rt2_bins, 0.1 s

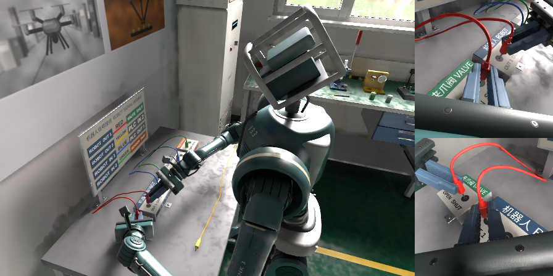R 453 92 885, 51 75 -43, 83 -56 2, 12. L 455 184 883, 42 -81 -40, -89 -46 1, 12. Base. Camera 74 714 1624, 22 -81 -55, -95 -29 5

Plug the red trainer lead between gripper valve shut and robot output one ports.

0 128 128 126 128 128 128 255 128 128 126 128 128 128 255 128 128 128
